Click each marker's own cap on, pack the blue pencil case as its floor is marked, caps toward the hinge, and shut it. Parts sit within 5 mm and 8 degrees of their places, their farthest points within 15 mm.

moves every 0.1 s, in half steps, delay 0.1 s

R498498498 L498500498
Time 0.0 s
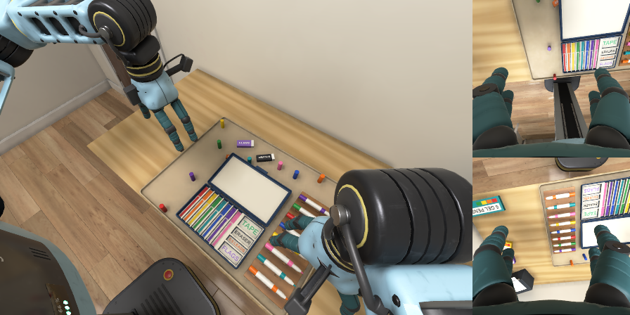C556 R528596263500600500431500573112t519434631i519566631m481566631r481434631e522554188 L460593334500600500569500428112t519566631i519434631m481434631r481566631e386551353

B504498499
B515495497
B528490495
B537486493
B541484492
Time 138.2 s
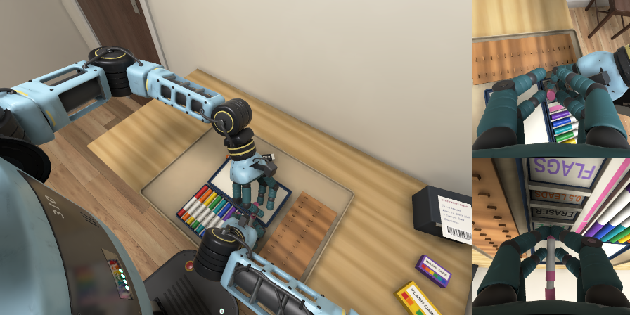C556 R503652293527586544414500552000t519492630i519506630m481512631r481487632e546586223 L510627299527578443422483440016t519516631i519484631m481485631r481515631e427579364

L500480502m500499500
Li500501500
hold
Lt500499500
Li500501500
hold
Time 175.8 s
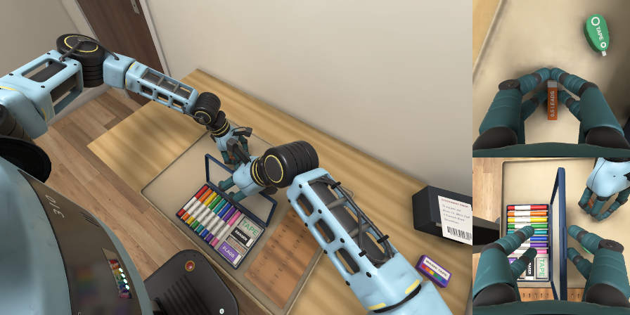C556 R496625315457585531563503577044t519470631i519530631m481530631r481470631e548576226 L499657354541591489475500403000t519505631i519492631m481487631r481517631e407575368

L494450499i500504498
L478436502500502498500t500497499i500505498m500506498r500495498
L458432507500504496500
L427444514497508494500
L402462519495512493500r500495499
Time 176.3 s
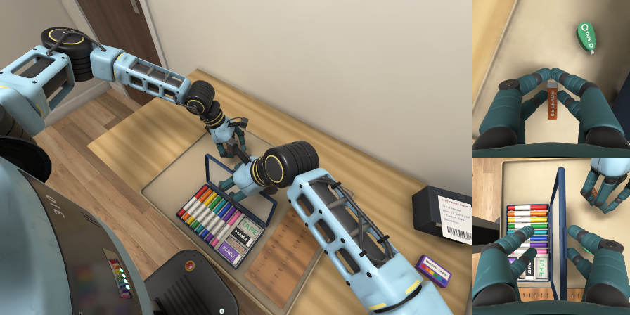C556 R496625315457585531563503577044t519470631i519530631m481530631r481470631e548576226 L495647355542590489474500404000t519505631i519492631m481488631r481516631e402572369

R502500504 L385478515495516493500
R509502511498500500500 L380490508495518491500
R519506524496500502500 L388496493495518491500
R528510533494500505500 L399500479493518491500
R528510531494500505500 L419500459493518491500
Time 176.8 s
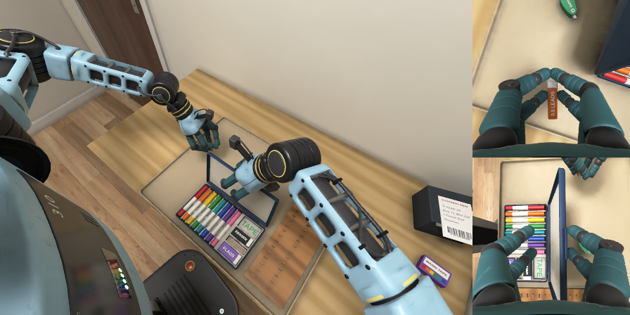C556 R498625317456585530563505577044t519470631i519530631m481530631r481470631e547576228 L474643357546587482464499407000t519505631i519492631m481488631r481516631e378569365

R521508522 L437500441493518491500
R512504513 L460498416495516491500
R506502503 L482498397495516491500
R502500500500500500500 L508498376495516491500i500504498
R502500498 L532498359495518491500
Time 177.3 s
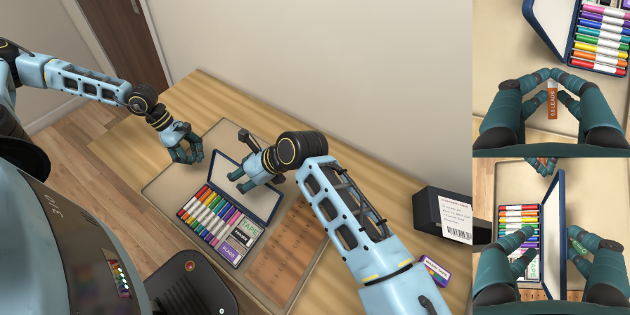C556 R501627321455585528563508577044t519470631i519530631m481530631r481470631e546577232 L464643343549583473453499412000t519505631i519492631m481488631r481516631e366568359

L559498342493518491500e587522542
L579500328493518489500t500498499
L600504316493518489500
L615508308493518489500
L620514313493516489500
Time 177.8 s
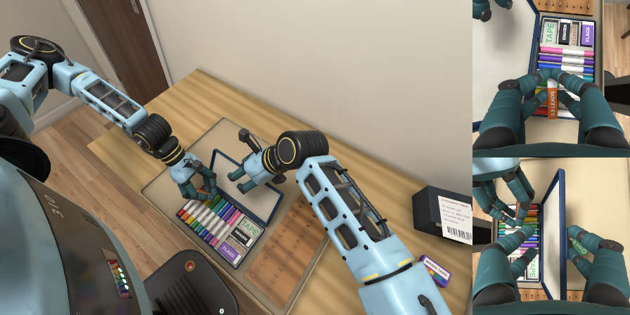C556 R501627322455585528563508577044t519470631i519530631m481530631r481470631e546577232 L478643311550579464443499418000t519505631i519492630m481488631r481516631e384574366

L613520330495512489500e692588470
L586524371495508491500
L557524415i500503499
L529518454
L512512481
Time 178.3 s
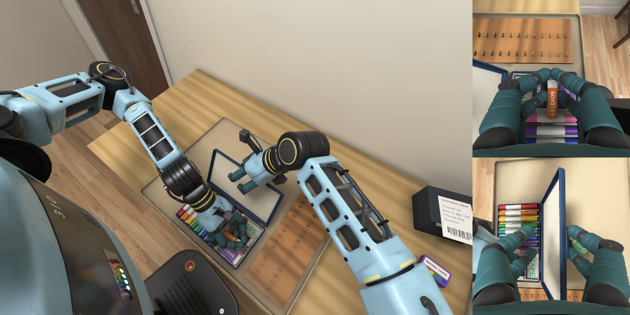C556 R501627321454584528563508577044t519470631i519530631m481530631r481470631e546577232 L496648284551575458437500423000t519505631i519492631m481488631r481516631e417589363

hold
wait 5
R498500500 L498500500
hold
L498500500
hold
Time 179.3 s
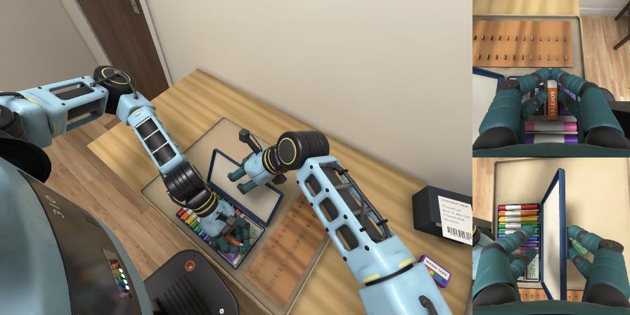C556 R501627322454584528563508577044t519470631i519530631m481530631r481470631e546577232 L497649283552574458437500422000t519505631i519492631m481488631r481516631e419591362

hold
L504506498504504502500
L508514497
R498498498 L506516497504504504500
L502516498
L498510500
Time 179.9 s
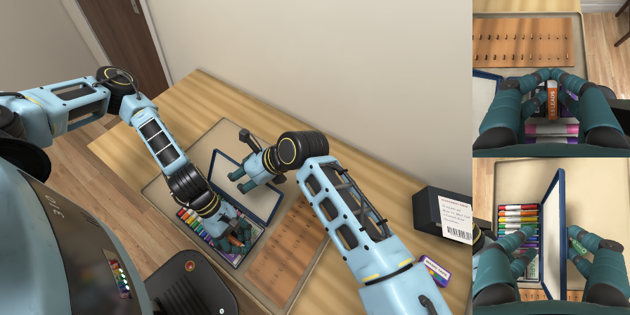C556 R501627322454584528563508577044t519470631i519530631m481530631r481470631e546578232 L499651283550576458435500424000t519505631i519492631m481488631r481516631e421591361

L494504501
hold
hold
hold
Lt500501499i500501499m500503499r500496498
Lt500511500i500491500m500494500r500504499
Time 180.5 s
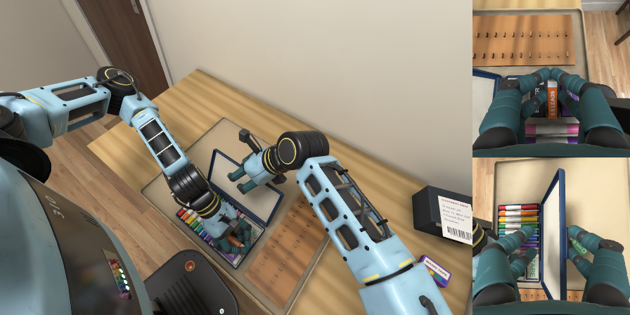C556 R501627322454584528563508577044t519470631i519530631m481530631r481470631e546577232 L498652283550576458435500424000t519505631i519492631m481488631r481516631e421591361

Lt500522501i500480501m500485501r500512500
Lt500524500i500478500m500482500r500514500
Lt500516500i500484500m500486500
Lm500491500
Lt500501500m500496500
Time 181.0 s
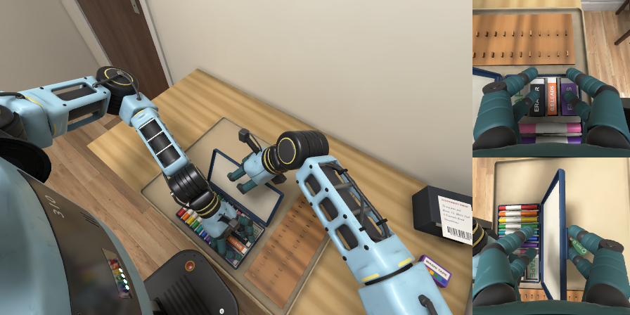C556 R501627322454585528563508577044t519470631i519530631m481530631r481470631e546577232 L498652283550576458435500424040t519529631i519472631m481473631r481528631e421591361

Lm500499500
hold
L498496498
L498492498
L498486498
L500466498
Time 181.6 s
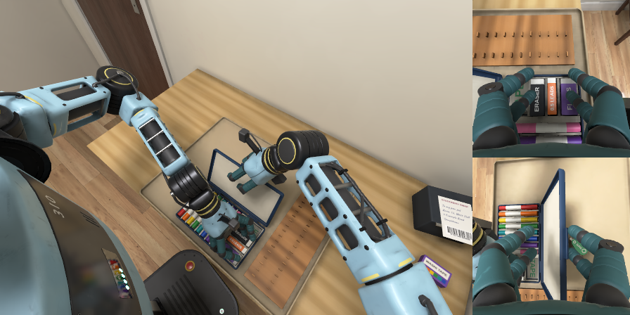C556 R501627322454584528563508577044t519470631i519530631m481530631r481470631e546577232 L498651283550576458435500424045t519530631i519469631m481469631r481530631e421591361

L500434498
L500396500
L500360500
R500498496 L495338509500498500500
R501498494 L487326526500494502500e487398524
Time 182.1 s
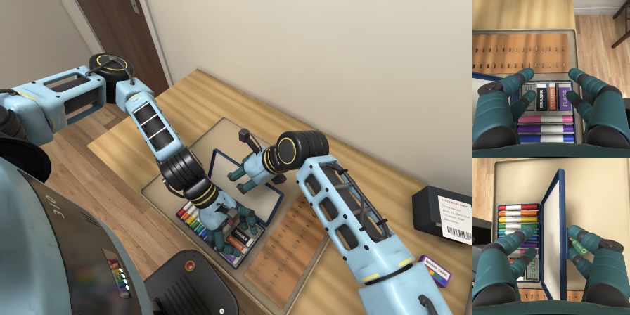C556 R501627322454584528563508577044t519470631i519530631m481530631r481470631e546577232 L498634284550576458435500424045t519530631i519469631m481469631r481530631e422584364

R506498483 L473322561503486506500
R513496470 L458326607503474510500
R521494455502500498500 L452346646503462512500
R526492445504500498500 L457380672504454514500
R529492440504500496500 L478434674504450516500
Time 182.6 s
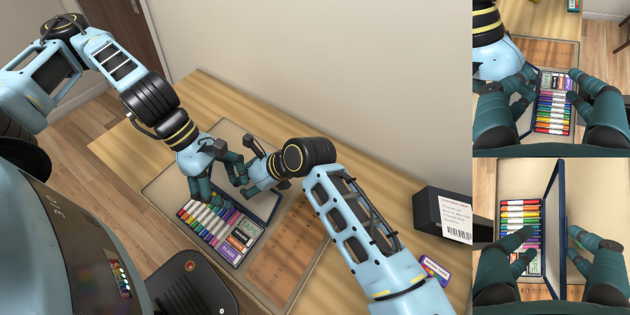C556 R504626317455585529563507577044t519470631i519530631m481530631r481470631e547577228 L492601302552579468448499415045t519530631i519469631m481469631r481530631e409564369

R531492438504500496500e510488432 L506496662504448518500
R533494438e507488437 L540558638504448520500
R532496442502500498500e505490435 L571608611506446519500
R527496451e502492447 L595642576506446519500
R516498464502500500500 L613660541508446517500
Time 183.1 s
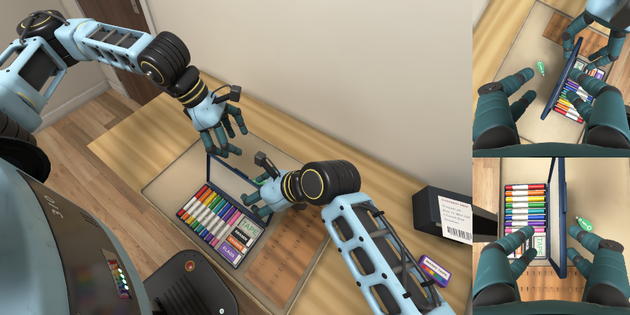C556 R510625305457585531563504577044t519470631i519530631m481530631r481470631e549576214 L497606331550586487481496402045t519530631i519469631m481469631r481530631e399563369

R510498479 L614668515508452515500
L600670499507460511500e635562464
L572660492507472507500
L541642491504482504500
L517610494
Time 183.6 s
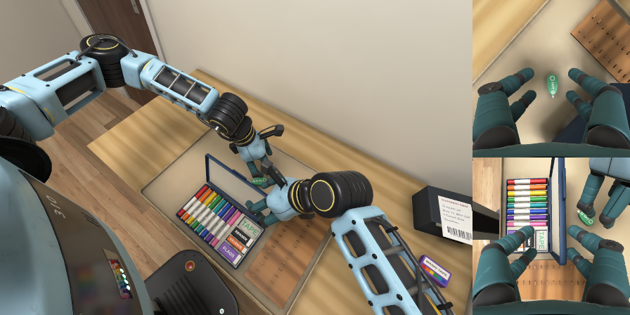C556 R512625302457585532563503577044t519470631i519530631m481530631r481470631e549575209 L517638334542591503509499400045t519530631i519469631m481469631r481530631e424573365

R496498498 L504574498502496498500
L500544498
hold
hold
hold
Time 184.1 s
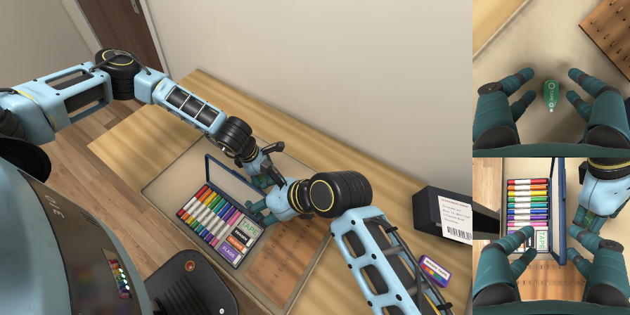C556 R512625302457585532563503577044t519470631i519530631m481530631r481470631e549575209 L519650334542591505511500401045t519530631i519469631m481469631r481530631e428580362

L498500500
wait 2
L498512500t500495500i500505500m500505500r500495500
L498526500
L498534498t500495500i500505500m500505500r500495500
L498532498t500495500i500505500m500505500r500495500
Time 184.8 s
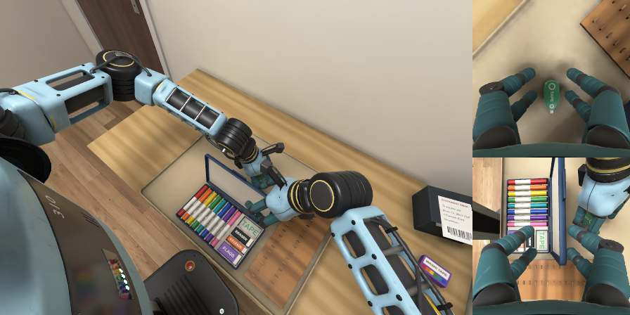C556 R512625302457585532563503577044t519470631i519530631m481530631r481470631e549575209 L519652334542591505511500401039t519527631i519472631m481472631r481528631e429581362

L496522498t500495500i500505500m500505500r500495500
L498512500t500495500i500505500m500505500r500495500
Lt500495500i500505500m500505500r500495500
L498502498t500495500i500505500m500505500r500495500
Lt500495500i500505500m500501500r500501500
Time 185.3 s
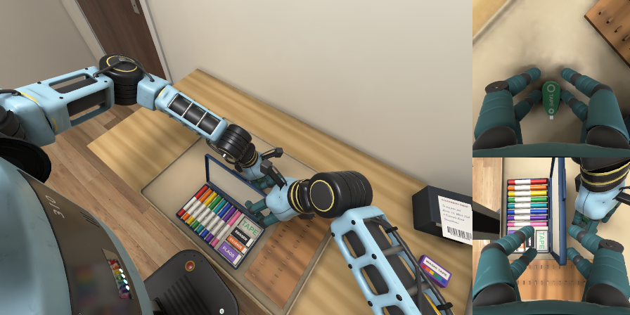C556 R512625302457585532563503577044t519470631i519530631m481530631r481470631e549575209 L519657334542591505511500401025t519520631i519479631m481479631r481521631e429583361

Lt500495500i500505500r500501500
L498500500t500495500i500505500
Lt500495500i500505500
Lt500495500i500505500
Lt500495500i500505500
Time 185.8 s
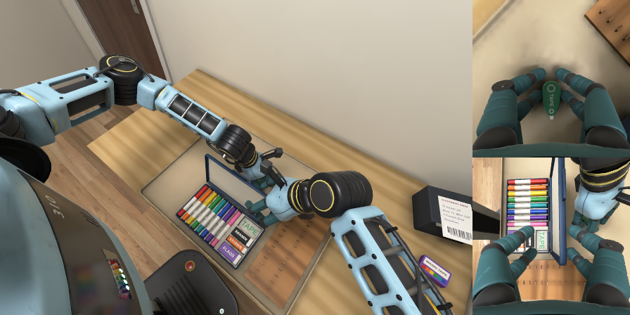C556 R512625302457585532563503577044t519470631i519530631m481530631r481470631e549575209 L519657334542591505511500401010t519512631i519486631m481479631r481522631e429584361

Lt500495500i500505500r500499500
Lt500495500i500505500
Li500505500
L498498498t500499500i500503500m500501500
L498492498t500495497i500507496m500509497r500491497
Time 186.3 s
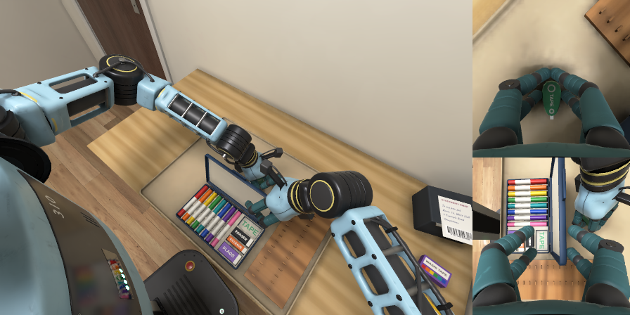C556 R512625302457585532563503577044t519470631i519530631m481530631r481470631e549575209 L519657334542591505511500401000t519506631i519492632m481479631r481522631e429584361

L498480498t500497498i500504497m500506498r500494498
L498448500t500496498i500505497m500507498r500493498
L498410500500498500500t500497499i500505498r500494499
L496370500500492500500
L490342499498482500500
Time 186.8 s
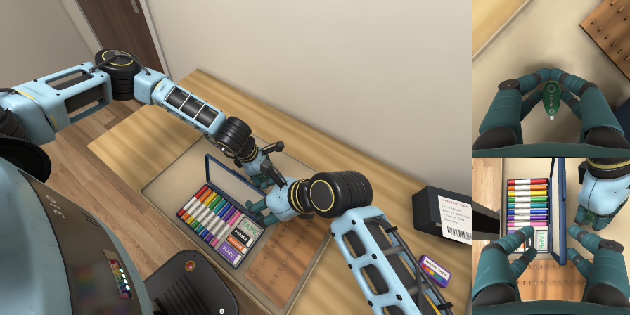C556 R512625302457585532563503577044t519470631i519530631m481530631r481470631e549575209 L518648334542591505512500401000t519505631i519492631m481480631r481521631e428581363

L480338498496464502500e497428512
R500500500 L472350497494446503500e501434508
R504500504 L463388496492432503500e508450501
R512502513498498500500 L459426495492424503500i500504499e514466496
R526510531493498505500 L459460493490418503500
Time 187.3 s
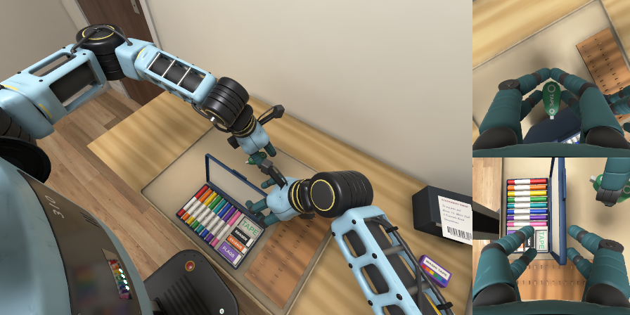C556 R512625302457585532563503577044t519470631i519530631m481530631r481470631e549575209 L514620334539591514541497409000t519505631i519492631m481480631r481521631e427568365

R540520550489500509500 L461482490490416503500t500498499i500504498
R552534567483500514500 L462494486490414503500
R559548574478500515500 L463498480493416505500
R557566572473500513500 L467500474493416505500
R548580567469498508500 L470500467492416503500
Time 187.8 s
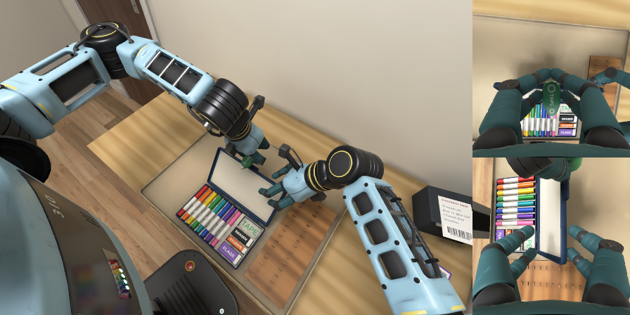C556 R522631313450584522562517577044t519470631i519530631m481530631r481470631e548578222 L506617332525593526584493446000t519505631i519492631m481480631r481521631e431566364

R534588554465494496500 L473500459490416503500e549504472
R523590542462492488500 L474500453490416503500e551488470
R511570525470492485500 L478500446490416503500e551474470
R504548514478494486500 L481500442492416503500e552464464
R500524504m500501500 L487502435492416503500e550458462
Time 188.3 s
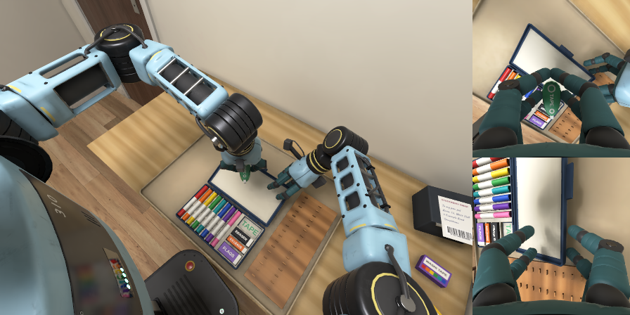C556 R528647322451587500559533574044t519470631i519530631m481530631r481470631e538582248 L501617323506595529600493501000t519505631i519492631m481480631r481521631e440565359

L490510431490416503500e550478460
L495534424490416503500e550508458
L497566424490418503500e546538459
Rm500499499 L498606426490424503500
L498632434492432501500t500498499
